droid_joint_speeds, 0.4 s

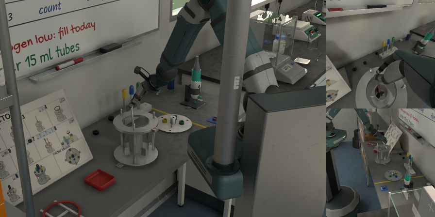R joints -24 32 121 -15 59, 556 265 223, 7 60 -80, 93 -34 -17, 0, tips 15 37 124, 16 54 126, 6 45 64. Torso joints 747. Base. Camera -896 620 956, 85 -28 -45, -30 -95 2

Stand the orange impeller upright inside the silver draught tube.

[-0.01, -0.08, 0.20, -0.31, -0.03, 1.00, 0.000, 0.000, 0.000, 0.000, 0.000, 0.000, 0.000, 0.000, 0.000, 0.000, 0.000, 0.000, 0.000]
